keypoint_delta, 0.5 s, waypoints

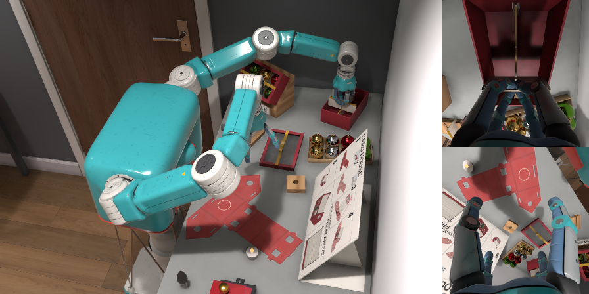R -3 1074 1101, 0 100 0, 27 0 96, 126, tips 0 -73 123, 72 0 123, 0 72 123, -72 0 123. L 340 1263 1483, -2 100 0, 98 2 19, 0, tips 0 6 123, 7 0 123, 0 -7 123, -7 0 123. Base. Camera 1341, -7 70 71, 100 9 0

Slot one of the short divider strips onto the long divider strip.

R500500500 L500519499t499476482i466501465m498535467r534501470 B500500500
